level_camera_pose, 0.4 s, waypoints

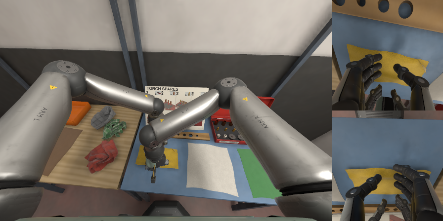R -48 623 213, -2 99 11, -100 -2 -1, 27, tips 0 -23 145, 23 21 146, 0 21 147, -23 21 146. L -53 623 317, -3 99 -10, 100 3 1, 26, tips 0 22 145, 23 -21 147, 0 -21 147, -23 -21 147. Base. Head 0 45. Camera 672, 0 71 70, 100 0 0
R488656303498599511400498499027t500500500i500500500m500500500r500500500 L487656329497599490600503501026t500500500i500500500m500500500r500500500 B500500500 E500500

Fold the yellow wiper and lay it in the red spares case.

R487657304498599511400498506026 L488657329496599490600503493027i500499500
